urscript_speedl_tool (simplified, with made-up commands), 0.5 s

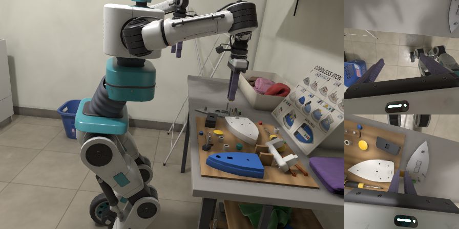R 287 341 1158, 0 100 0, -2 0 100, 15. L 44 240 1542, 0 100 0, 19 0 -98, 128. Base. Camera 451, 4 36 93, 100 -10 0

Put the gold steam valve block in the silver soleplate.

right: speedl(in_tool([0.068, 0.206, 0.026, 0.00, 0.00, -0.03]), a=5)
right: rq_move(255)
left: speedl(in_tool([0.000, 0.000, 0.000, 0.00, 0.00, 0.00]), a=5)
left: rq_move(0)
set_base([0.000, 0.000, 0.000])
